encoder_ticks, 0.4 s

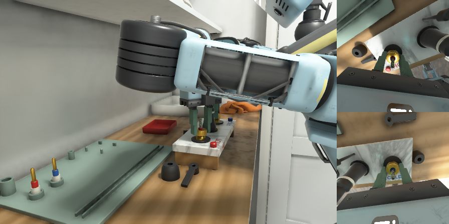R joints 140 33 -97 121 106 -85 78, 399 -104 95, 0 -1 -100, 16 -99 1, 34. L joints 134 33 -90 123 -77 90 -126, 388 100 95, 1 1 -100, -60 -80 -1, 34. Torso joints 358. Base. Camera 179 714 287, 44 -87 -21, -89 -44 -3
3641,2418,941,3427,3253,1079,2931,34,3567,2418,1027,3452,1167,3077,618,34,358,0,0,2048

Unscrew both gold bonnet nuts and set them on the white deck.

3597,2420,988,3423,3235,1041,2376,24,3611,2418,980,3453,1187,3037,1177,26,359,0,0,2048
